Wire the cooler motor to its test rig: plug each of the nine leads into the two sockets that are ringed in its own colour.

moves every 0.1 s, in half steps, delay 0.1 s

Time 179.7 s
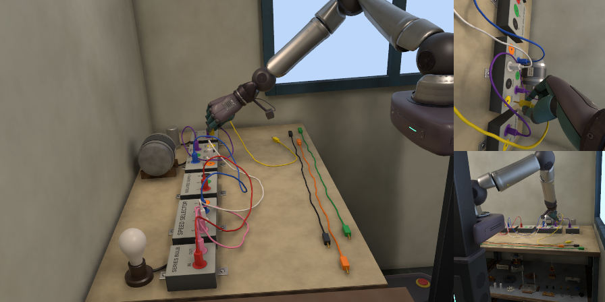C524 R475621567448570549431499428002t516535624i516559625m507545563r490543556l478541551e588527571

R499510502506498502500i502488496
R501502498
R503500500502500501500
hold
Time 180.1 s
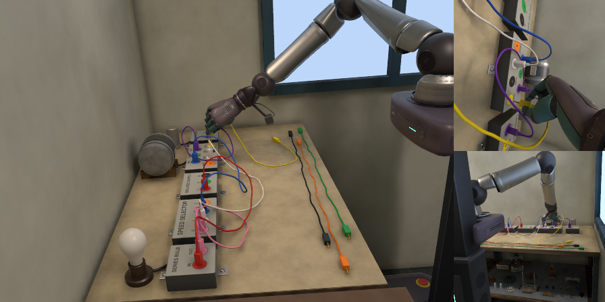C524 R474623568447568551431500427002t516535624i516559625m507545562r490543556l478541551e587530572

hold
R503498497
hold
R502504494502500501500
R502510491503500505500
R502514491
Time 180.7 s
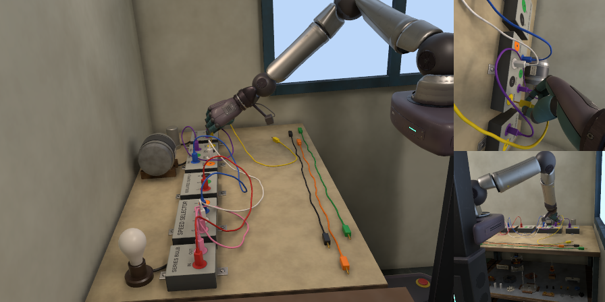C524 R474623567446567551431500428002t516535624i516559625m507545562r490543556l478541551e587530572

R502516494
R503514497
R501512498
hold
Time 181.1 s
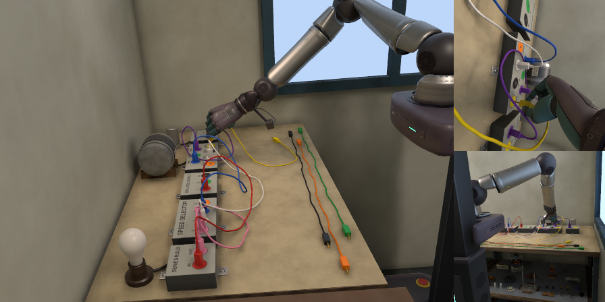C524 R474626567445566552431499428002t516535624i516559625m507545562r490543556l478541551e587532572

hold
hold
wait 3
R501498496
hold
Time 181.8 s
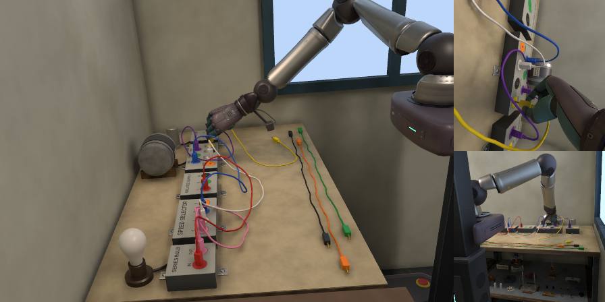C524 R474627567445566552431499428002t516535624i516559625m507545562r490543556l478541551e586533572

hold
R503498497
hold
hold
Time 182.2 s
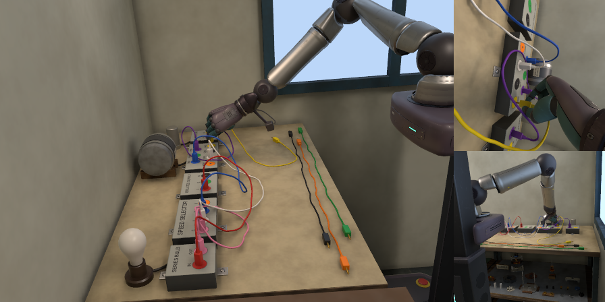C524 R474627566445566552431499428002t516535624i516559625m507545562r490543556l478541551e586533572

R501504498t501515495i503486495
R503512500
R504518501i502485495
R509522502t502516494i502483493
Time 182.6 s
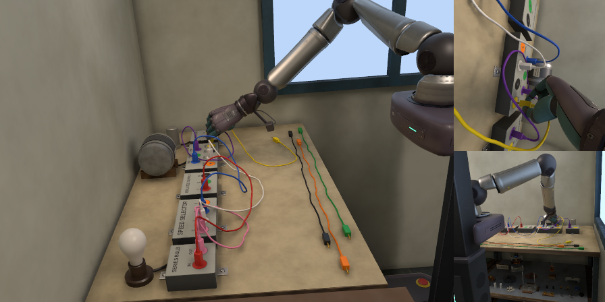C524 R474627566445566552431499428002t515535624i517559625m507545562r490543556l478541551e586533572

R510522504t503520493i503480492
R510520504t503523491i504477490
R512522505t504526489i505473488
R510522506t505529487i503470485
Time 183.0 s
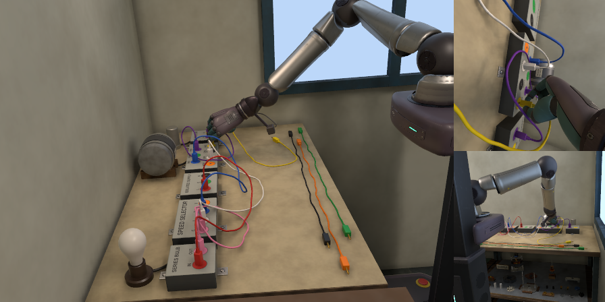C524 R475630566444565552431499427001t513536624i518559625m507545562r490543556l478541551e586535573

R510522504t507532485i505467483
R509522502
R509522502i507466482
R510520504
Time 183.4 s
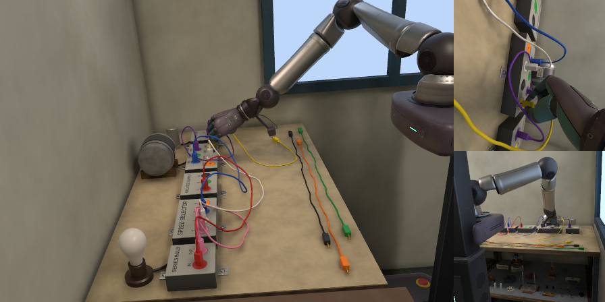C524 R475631566444565552431498427000t510537623i516559625m507545562r490543556l478541551e587537574

R503510503
R497500500
R494498500
hold
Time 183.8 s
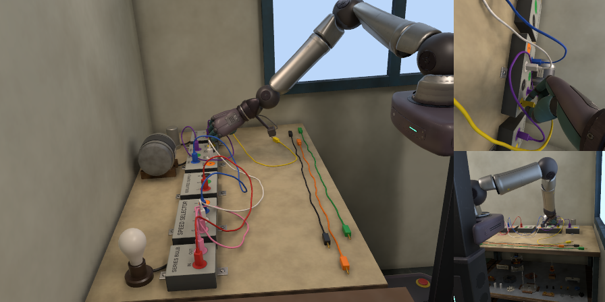C524 R475631566444565552431498427000t509537623i516559625m507545562r490543556l478541551e587537574

R499500502
Rt509533484
hold
hold
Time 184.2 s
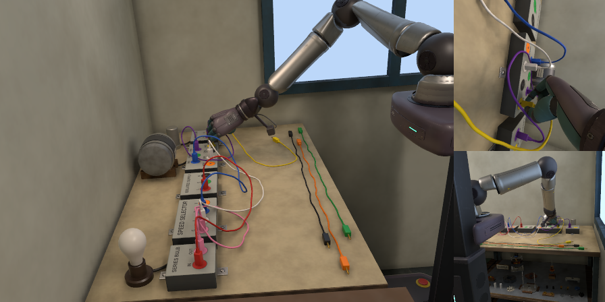C524 R475630566445566551431499428000t510537623i516559625m507545562r490543556l478541551e586536573

R501500498t508530486i506469484m500500501r500500501l500500501
R501498496498500499500t507516494i503482493m500499505r500499504l501499503
R501496496488498492500t505499500i500499499m499499509r500498508l501498507
R500492497478498486500t505493501i499505500m499499509r500498505l500498504
R499486502470498479500t505494501i499506500
R496478505466498478500t504495500i499506500m500499503r500500502l500500502
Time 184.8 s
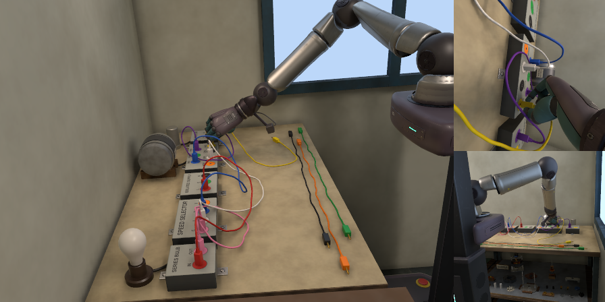C524 R475630566446568549431498427002t511534624i516559625m506544569r490541561l479540555e587537574

R495468509464498477500t501498500i499502500m500500502
R494466510463498479500t499500500r500500502
R495464509463496479500t499501500r500500502l501500502
R496470507465496480500
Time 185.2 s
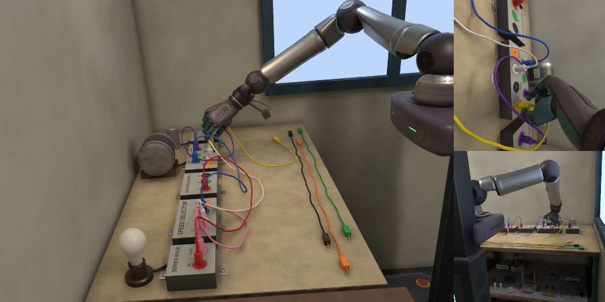C524 R474627566456584532432493427010t516529624i515564625m506544574r490541564l478539558e590541576

R499480504473498485500
Ri500499500r500499501
R501496498
R501496498
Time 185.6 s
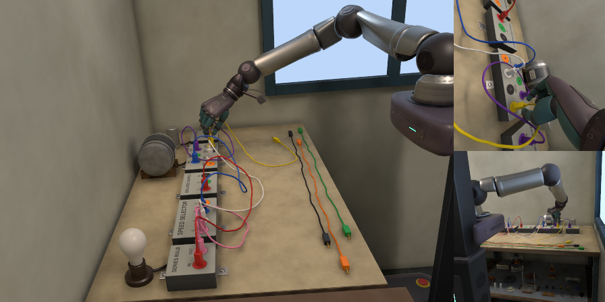C524 R474624567465592518432488428009t515529624i515564625m506544574r490541566l479539559e590544577

hold
hold
R500498497t500505500i501496500
R501498496
Ri500496500
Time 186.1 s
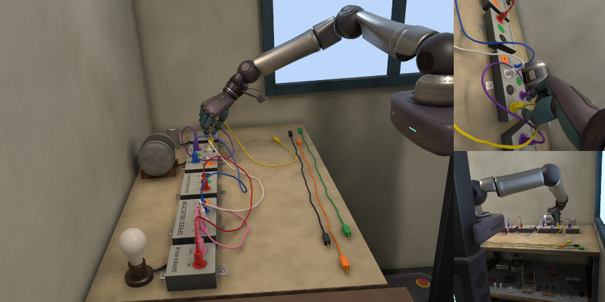C524 R473624567465592517432487428006t515532624i516562625m506544574r490540566l479539559e590545577

Rt500504500i500496500
R503500497t500506498i500494498r500500499
R504504498t500503500i500497500r500501500
R504508498t501508497i502492497m500500499r500501499l500500499
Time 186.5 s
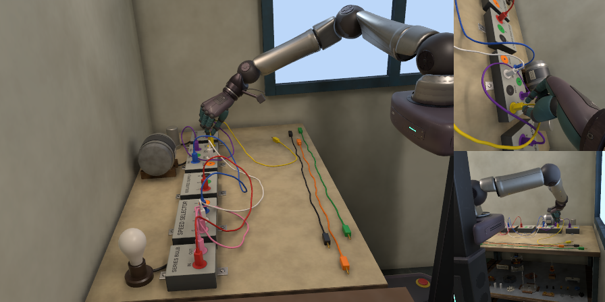C524 R474624567465592517432487428000t515537624i516556624m506544574r490540566l479539559e590544577

R506510500t502518493i503483493m500500497r500500497l500500497
R507512501t503528487i505474486
R509514502t504526488i505475487m500500497r500500497
R507516504m500500497r500500497l501501498
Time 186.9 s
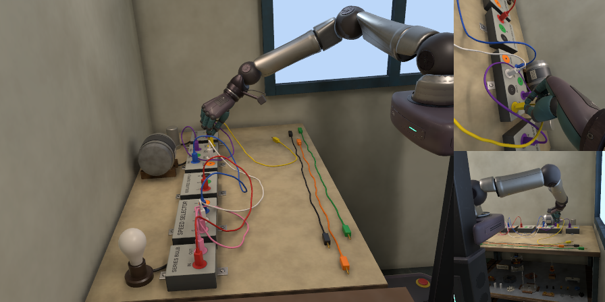C524 R474625567465592517432487428000t514541622i517553624m506544571r490540563l479539557e590545577

R507520504t504517492i504482491m500500497l501501498
R507520504t503512495i502486494m500500497r500500497l500501498
R507520501t502507498i501491497m500500497l500500498
R507514501t502501500i501497499r499501499l500500499
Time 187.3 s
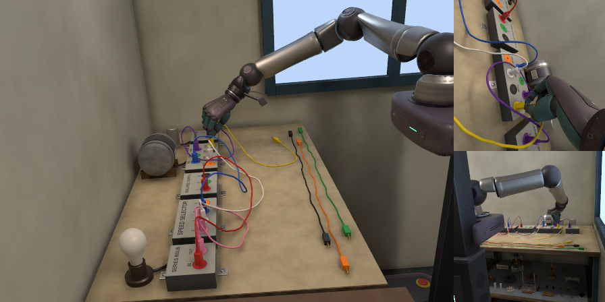C524 R475626567464592517432487428000t514542622i516553624m506544568r491540560l479540555e591546578

Rm500499500r499501501
R499508502m500500502l500500501
R491500498t502501500l500500502
Rm500500502r500500501
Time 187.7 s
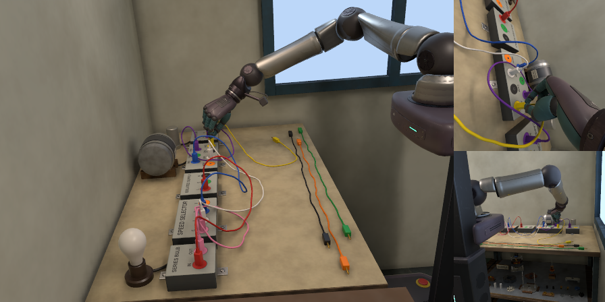C524 R475626567464592517432487428000t514542622i517554624m506544568r490541560l479540554e591546578

Ri500496499r500500501
R496502499r500500501
hold
hold
Rt501502500i500499500m500500501r500500501l501499501
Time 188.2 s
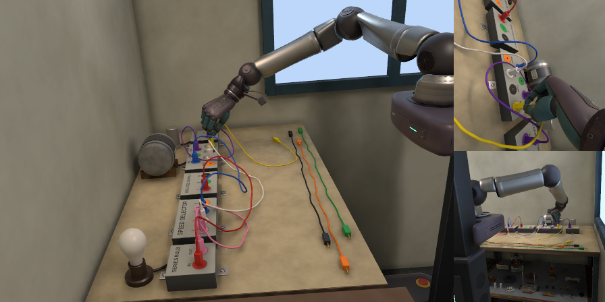C524 R474626567465592517432487428000t515540623i517552624m506544569r490541562l478540556e590546577

Rt500497501i499505501m500500502r500500502l500500502
Rt500491501i498511501m500500502l501499503
Rt500489501i498512501m500500502r500500502
Rt500488501i499509501m500500502r500500502l500500502
Rt501489502m500500502l500500501
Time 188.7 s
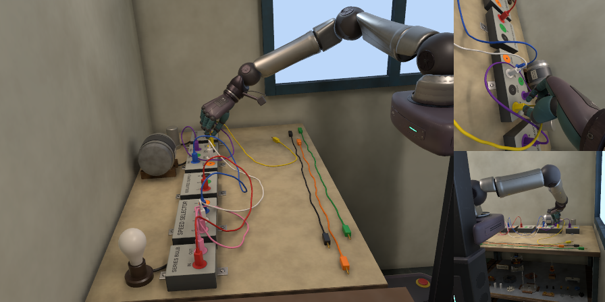C524 R474626567465592517432487428004t514534623i515562625m506544572r490541564l479539559e590546577

Rt501493501m500500502
Rt500499500r500499501
R505492497t500502500
R510484495t500503500
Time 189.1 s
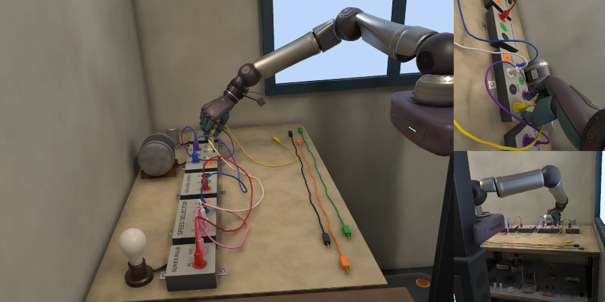C524 R474626567465592517432487428013t515526624i515565626m506544574r490540566l479539559e590546577

R519468493
R535446490
R556430496503502500500
R581426504504506498500
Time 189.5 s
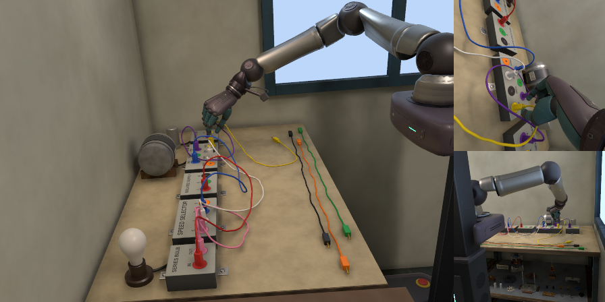C524 R477621566465592517432487428011t515528625i515565626m506544574r490540566l479539560e592542578

R601438518504512498500
R613458532505516497500
R618480541505518497500
R620498548508520497500
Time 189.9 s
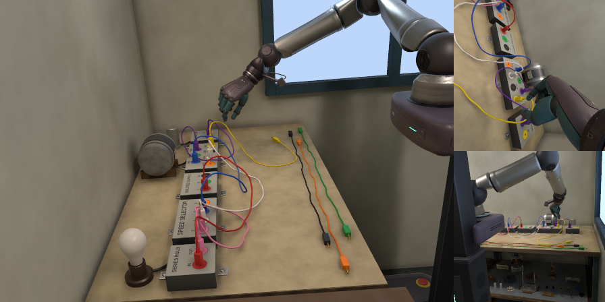C524 R493611570467592522427490433011t515528625i515565626m506544574r490540566l479539560e606529578

R620516551508520497500
R617528551508520497500
R614542549508520497500
R607554548508520497500
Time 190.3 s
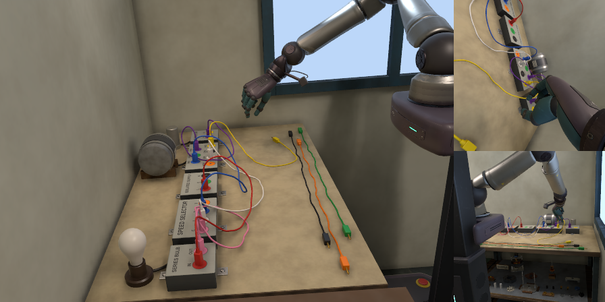C524 R512614579471591530420494441011t515528625i515565626m506544574r490540566l479539560e621521577

R598566543508520497500
R582574537508520497500
R563572525507518498500
R542562515505516497500
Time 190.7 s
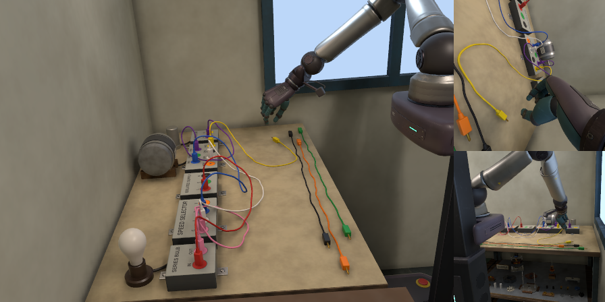C524 R526623586476590536414497449011t515528625i515565626m506544574r490540566l479539560e630521577

R525544508504512498500
R511528502504508498500
hold
hold
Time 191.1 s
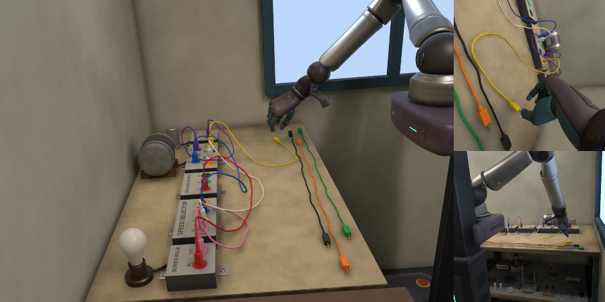C524 R532632588480589540410500456011t515528625i515565626m506544574r490540566l479539560e628523577

R501500498
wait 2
R502504501504500501500
R499510504509500505500
R498522506518500507500
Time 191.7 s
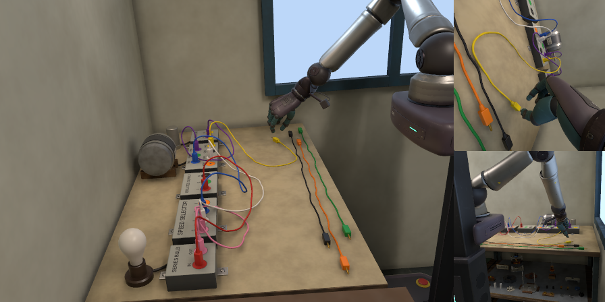C524 R532633589480589541410500456011t515528625i515565626m506544574r490540566l479539560e627522577

R498532506526502512500
R499540504532502515500e468526512
R500544500537500516500
R503540500535500515500
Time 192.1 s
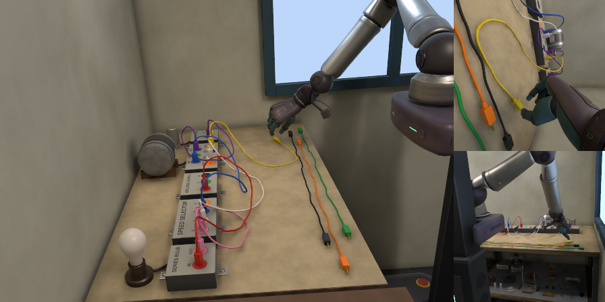C524 R531637590475582551410500457011t515528625i515565626m506544574r490540566l479539560e624525578

R503534497529500512500
R503522497519500509500
R501512496512500505500
hold
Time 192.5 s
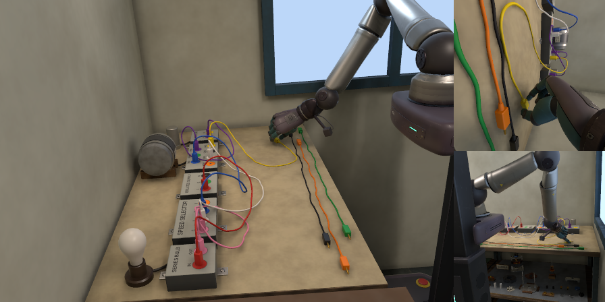C524 R531643591470570564410500457011t515528625i515565626m506544574r490540566l479539560e619531581

hold
hold
hold
Rt500505500i501495500
hold
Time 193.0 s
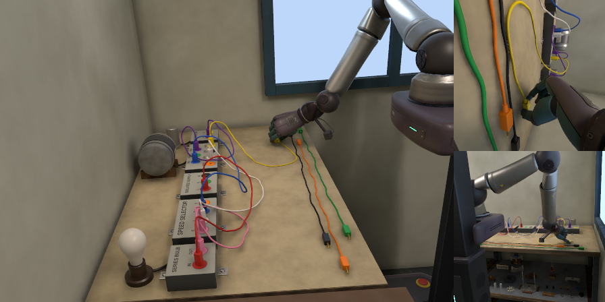C524 R531643591469569566410500457011t515528625i515565626m506544574r490540566l479539560e619532581

Rt499505500i500494500
Rt500505500i500494500
Rt500505500i500494500
Rt501510496i502490496m500500499r500500499l500500499
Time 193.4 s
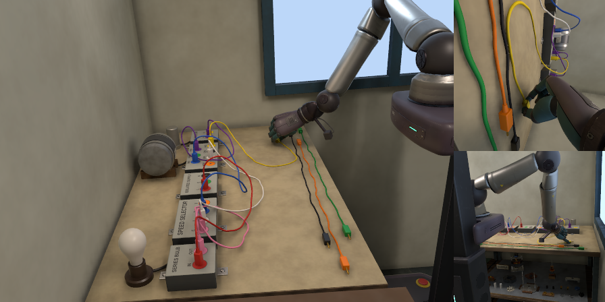C524 R531643591469569566410500457004t515533625i516560626m506544574r490540566l479539560e619532581

Rt502521491i504480490m500500497r500500497l500500497
Rt504530486i506472485l501500497
R500496500t504529487m500500497r500500497
R500490500t504528488m500500497r500500497l501501498
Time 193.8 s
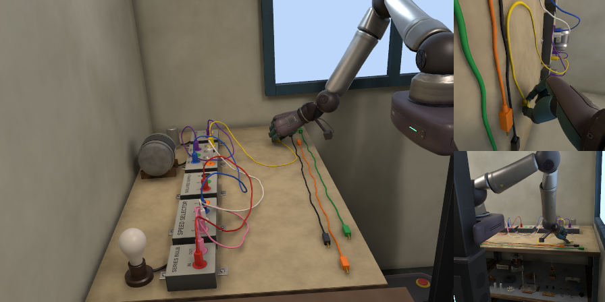C524 R531643591469569566410500457001t515535624i517558625m506544572r490540564l478539557e619532581

R499478502496504502500m500500497l501501498
R496464502486508504500m500500497r500500497l500500498
R489450504476514506500m500500497r500500497l500500498
R479440509468518507500
